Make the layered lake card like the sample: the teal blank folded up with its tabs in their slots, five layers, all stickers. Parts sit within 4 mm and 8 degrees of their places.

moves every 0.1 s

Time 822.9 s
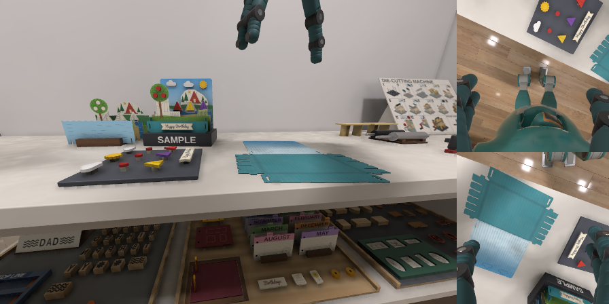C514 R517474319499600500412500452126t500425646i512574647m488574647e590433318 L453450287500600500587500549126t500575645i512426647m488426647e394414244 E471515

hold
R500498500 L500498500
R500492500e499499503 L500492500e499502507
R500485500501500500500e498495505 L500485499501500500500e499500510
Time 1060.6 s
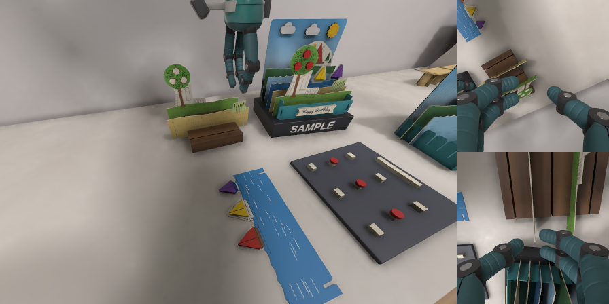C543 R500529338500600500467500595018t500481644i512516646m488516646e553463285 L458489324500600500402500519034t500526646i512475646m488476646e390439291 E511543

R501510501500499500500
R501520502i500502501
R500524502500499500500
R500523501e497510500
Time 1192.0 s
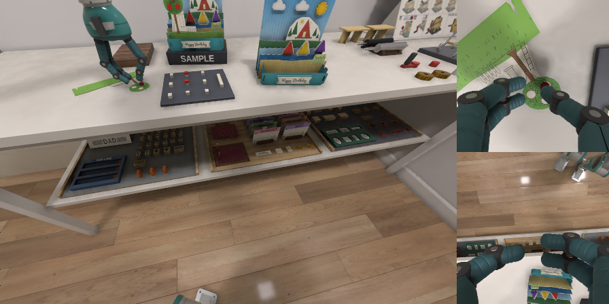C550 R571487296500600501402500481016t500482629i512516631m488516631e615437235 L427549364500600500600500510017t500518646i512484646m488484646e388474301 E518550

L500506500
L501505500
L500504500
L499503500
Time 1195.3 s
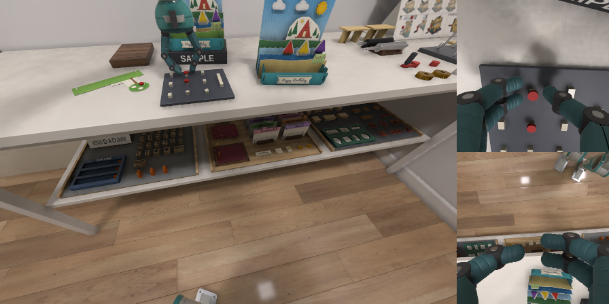C550 R571487296500600501402500481016t500482629i512516631m488516631e615437235 L463548376500600500598500520024t500521646i512480646m488480646e422478313 E518550

hold
hold
Lt500495500i500504500m500504500
Lt500494500m500505500
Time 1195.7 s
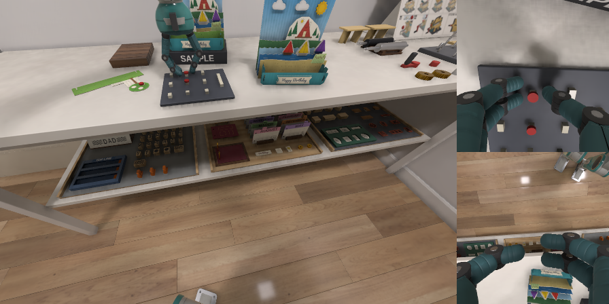C550 R571487296500600501402500481016t500482629i512516631m488516631e615437235 L463549376500600501598500519020t500518646i512482646m488482647e421479313 E518550

Lt500494500i500505500
Lt500494500i500505500m500505500
Lt500494500i500505500m500505500
Lt500494500i500505500m500505500
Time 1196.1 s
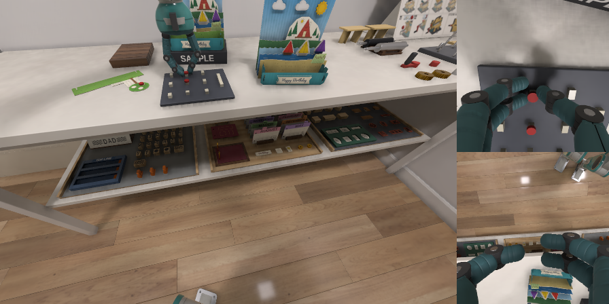C550 R571487296500600501402500481016t500482629i512516631m488516631e615437235 L463549376500600501598500519008t500512646i512487647m488487647e421479313 E518550

Lt500500499i500505500m500505500
Li500505500m500500499
L500501500i500505500m500500499
Li500505500
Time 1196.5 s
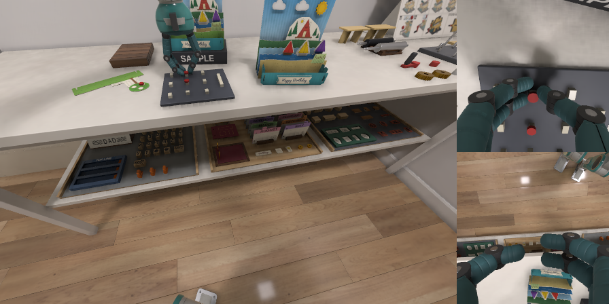C550 R571487296500600501402500481016t500482629i512516631m488516631e615437235 L463549376500600501598500519007t500514646i512493647m488487647e422479313 E518550

Lt500495499i500501499m500504499
Lt500494499i500501499m500506499
Lt500496499i500499499m500505499
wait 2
L500497500e498495501
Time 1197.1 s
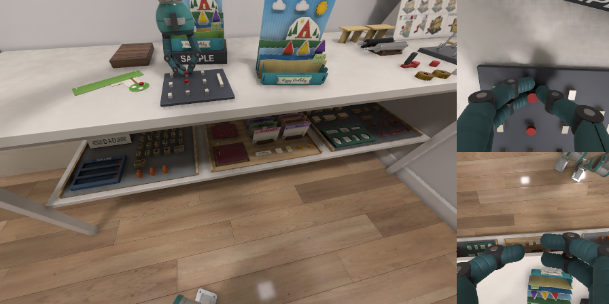C550 R571487296500600501402500481016t500482629i512516631m488516631e615437235 L463549376500600501598500519004t500512646i512494645m488488647e422479313 E518550

L500493500
L500488500
L500483500
L500478500
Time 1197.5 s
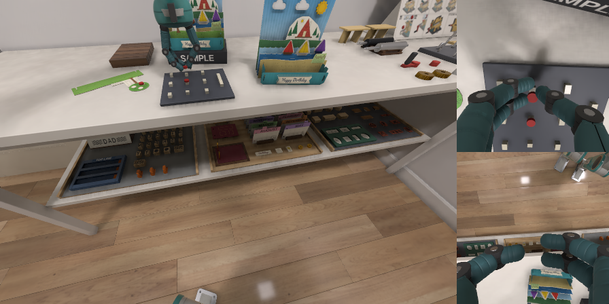C550 R571487296500600501402500481016t500482629i512516631m488516631e615437235 L463544376500600501598500520004t500512646i512494645m488488647e420475314 E518550

L500477499m500505498
L500485500t500496498
Li500501500
L500500500
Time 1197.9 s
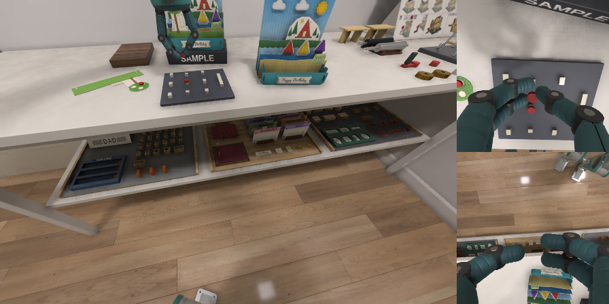C550 R571487296500600501402500481016t500482629i512516631m488516631e615437235 L463537376500600501598500520004t500511645i512494645m488488647e419472314 E518550

hold
L499500499500502500500
L496501498500512500500
L492502497500523500500
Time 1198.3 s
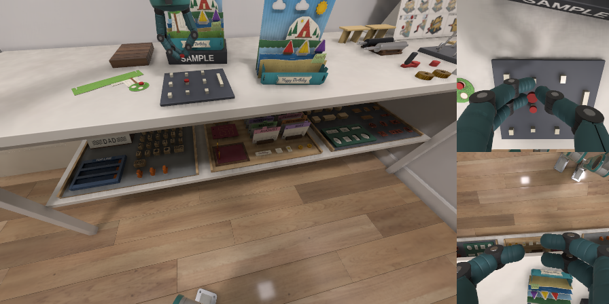C550 R571487296500600501402500481016t500482629i512516631m488516631e615437235 L462538375500600501599500512003t500511645i512495645m488488647e418472314 E518550

L490502496500530500500
L490501495500533500500
L490501494500535500500e487496497
L489502495500535500500
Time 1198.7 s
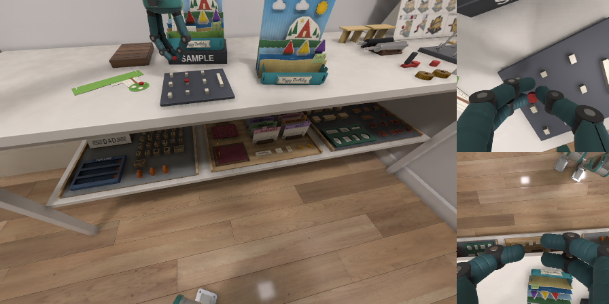C550 R571487296500600501402500481016t500482629i512516631m488516631e615437235 L458538373500600500593500464003t500511645i512495645m488488647e413472313 E518550

L489502495500535500500
L489503495500535501500
L489501495500534500500
L489501495500534500500
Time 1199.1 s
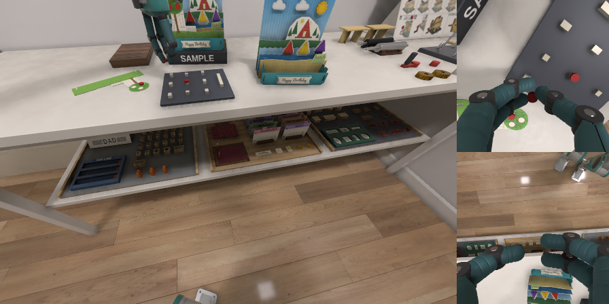C550 R571487296500600501402500481016t500482629i512516631m488516631e615437235 L453539371500600500563500422003t500511645i512495645m488488647e407472311 E518550

L489502495500535500500
L489502495500535500500e488496496
L489502495500535500500m500507498
L489501495501535500500
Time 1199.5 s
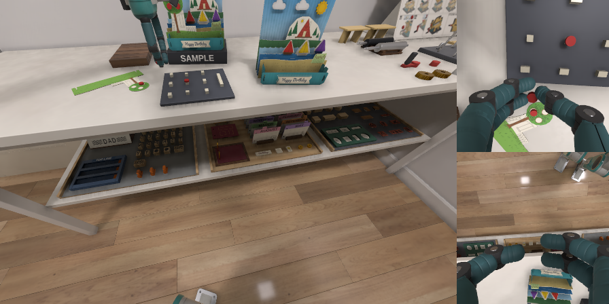C550 R571487296500600501402500481016t500482629i512516631m488516631e615437235 L448540369500600500515500401003t500511645i512495645m488488647e402471310 E518550

L489501495500534500500
L489502495500534501500t500496499
L490502495500535501500
L489501495500535500500
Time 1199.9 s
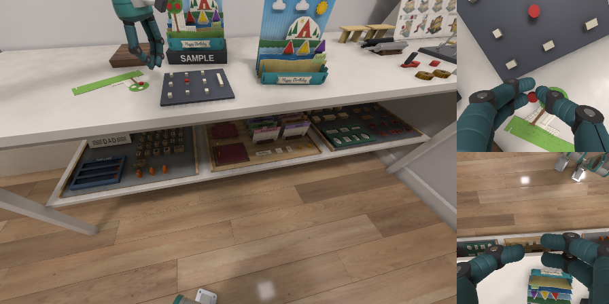C550 R571487296500600501402500481016t500482629i512516631m488516631e615437235 L443541367500600500463500407003t500511645i512495645m488488647e398471308 E518550

L489501495500535500500
L489502495500535500500e490495495
L490502495500534500500
L490501495500534500500
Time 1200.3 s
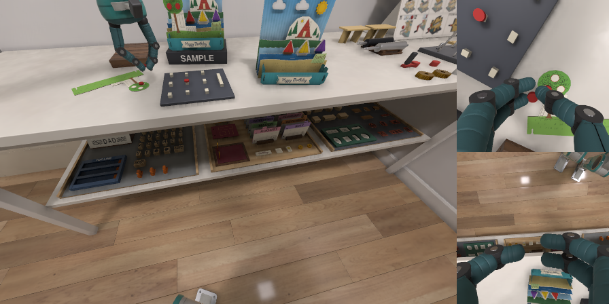C550 R571487296500600501402500481016t500482629i512516631m488516631e615437235 L439541365500600500422500438003t500511645i512495645m488488647e393469305 E518550

L489502495500535500500
L488502495500535500500
L489502495500535500500t500495498i500501499m500507497
L490502495500535500500m500508497
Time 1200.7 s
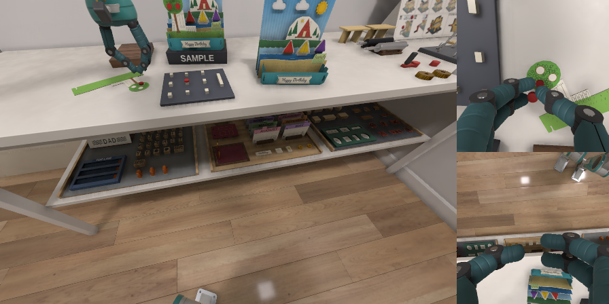C550 R571487296500600501402500481016t500482629i512516631m488516631e615437235 L434542363500600500401500485003t500511645i512495645m488488647e389469303 E518550

L490501495500535501500i500502499
L489501495500535501500i500501500e492494495
L489502495500534500500
L490502495500533500500
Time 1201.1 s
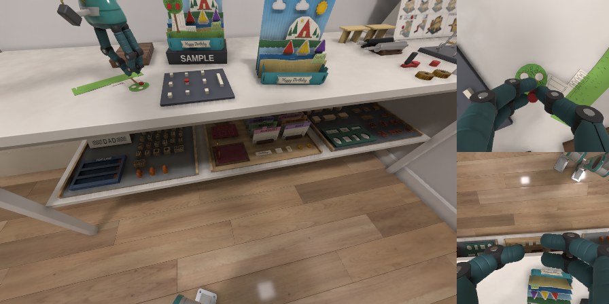C550 R571487296500600501402500481016t500482629i512516631m488516631e615437235 L429543360500600500407500537002t500511645i512496645m488488647e386467301 E518550

L491501496500530500500
L492501497500525500500
L496501498500514500500
hold
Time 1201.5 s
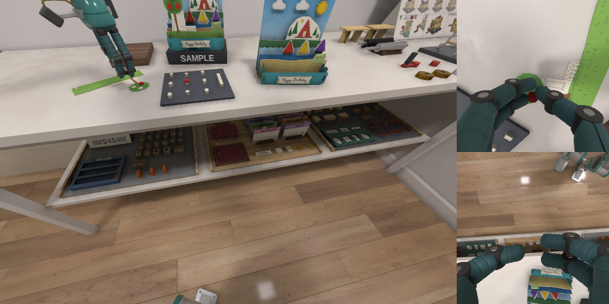C550 R571487296500600501402500481016t500482629i512516631m488516631e615437235 L426543359500600500426500567002t500511645i512496645m488488647e383467299 E518550

hold
L499509500500501500500
L499518500
L499519500
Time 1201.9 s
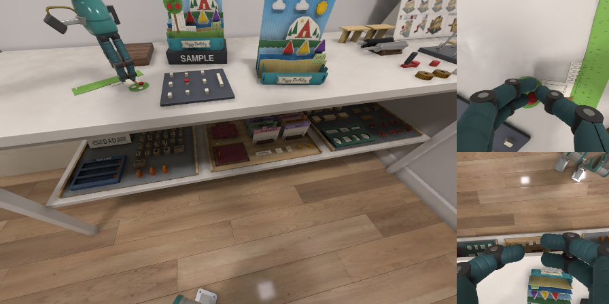C550 R571487296500600501402500481016t500482629i512516631m488516631e615437235 L426547359500600500427500568002t500511645i512496645m488488647e384469299 E518550

L499513501t500496499m500506498
L500507500t500499499m500502499
Lt500501500i500499500m500499500
Lt500502500i500497500m500498500
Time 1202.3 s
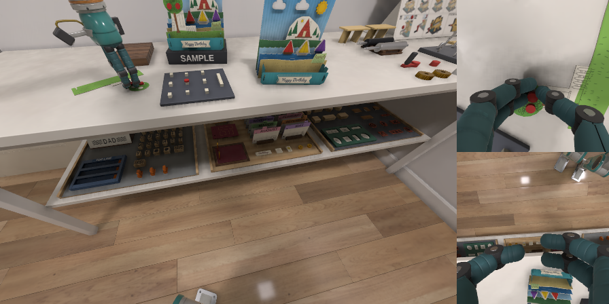C550 R571487296500600501402500481016t500482629i512516631m488516631e615437235 L426551359500600500427500568004t500512645i512496645m488487647e384471299 E518550

Lt500503500i500496500m500497500
Lt500504500i500495500m500496500
Lt500504500i500492501
Li500492502m500498500
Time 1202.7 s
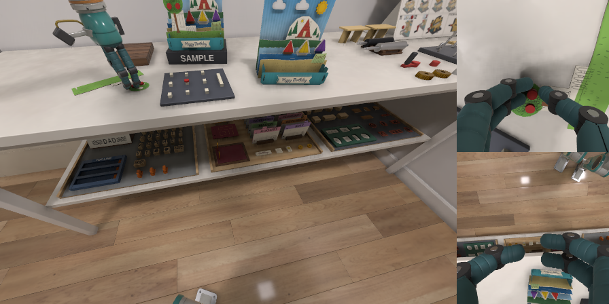C550 R571487296500600501402500481016t500482629i512516631m488516631e615437235 L426551359500600500427500568012t500516646i512491645m488484647e384471299 E518550

Lt500501500
Li500496501m500501499
L500499500
L500494500
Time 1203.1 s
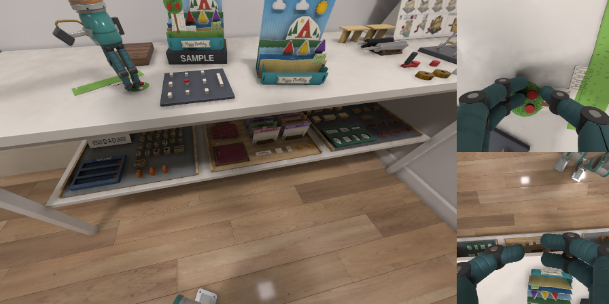C550 R571487296500600501402500481016t500482629i512516631m488516631e615437235 L426551359500600500427500568016t500517646i512485646m488484647e384471299 E518550

L500490500
L500492500
hold
hold
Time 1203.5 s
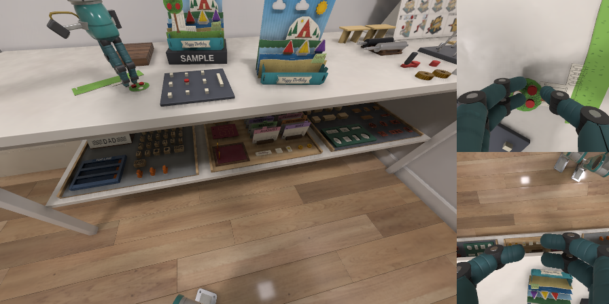C550 R571487296500600501402500481016t500482629i512516631m488516631e615437235 L426548359500600500427500568016t500517646i512484647m488484646e384469299 E518550

L500500501
L501500500
L509501497
L516503495
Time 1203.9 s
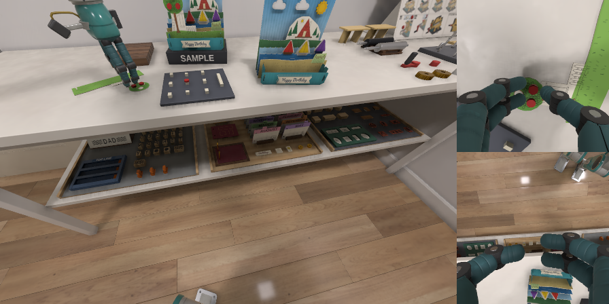C550 R571487296500600501402500481016t500482629i512516631m488516631e615437235 L427548358500600500426500568016t500517646i512484647m488484646e384469299 E518550

L512505497
L504506499
L500507500
L500506500
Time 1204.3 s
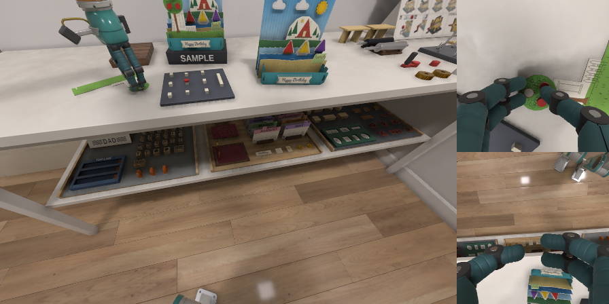C550 R571487296500600501402500481016t500482629i512516631m488516631e615437235 L430550358500600500426500568016t500517645i512484647m488484646e385471300 E518550

L500505499
hold
L500501499t500501501
L500496499t500502501e500494501
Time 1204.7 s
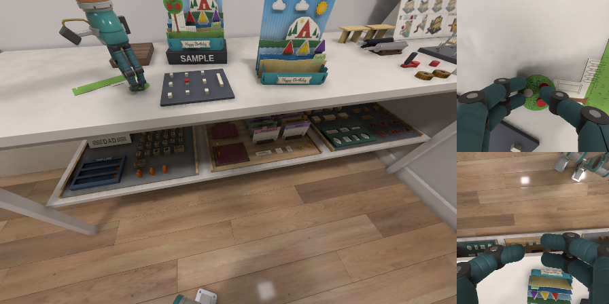C550 R571487296500600501402500481016t500482629i512516631m488516631e615437235 L430550358500600500426499568016t500517645i512484647m488484646e385471300 E518550

L500488499
L500482500
L500488500t500499500
Lt500499500
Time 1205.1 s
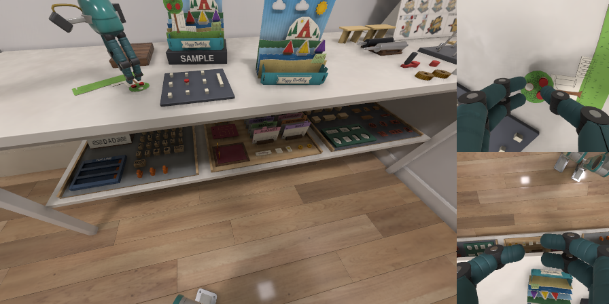C550 R571487296500600501402500481016t500482629i512516631m488516631e615437235 L430545358500600500426500568017t500518646i512484647m488484646e385468300 E518550

hold
L500500500
L502499500500502500500t500504500i500496500m500496500
L512496501500511500500
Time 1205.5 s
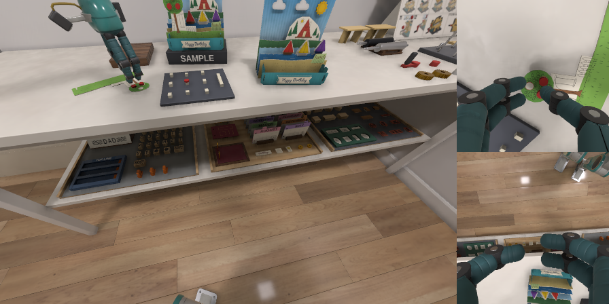C550 R571487296500600501402500481016t500482629i512516631m488516631e615437235 L430545358500600500427500569017t500518646i512483647m488483646e385467300 E518550

L523493502500522500500
L530491504500529500500
L534491504500533500500
L535492504500534500500
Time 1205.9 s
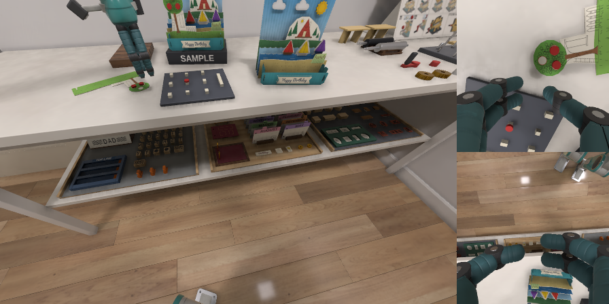C550 R571487296500600501402500481016t500482629i512516631m488516631e615437235 L443541359500600500460500592024t500521646i512480647m488480646e392468304 E518550

L534492504500534500500
L534492504500534500500
L534492504500533500500e525497512
L530493503501529500500
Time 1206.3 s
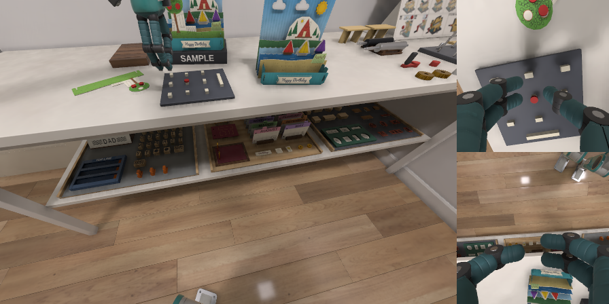C550 R571487296500600501402500481016t500482629i512516631m488516631e615437235 L458537361500600499510501599024t500521646i512480647m488480646e402469310 E518550

L524494503501524500500
L512497502500513500500
L503499501500504500500
L500500500
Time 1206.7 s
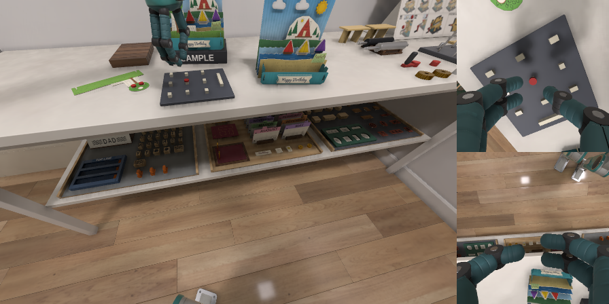C550 R571487296500600501402500481016t500482629i512516631m488516631e615437235 L464535361500600500532500595024t500521646i512480647m488480646e407468312 E518550

hold
L500502500
L500510500
L501520500
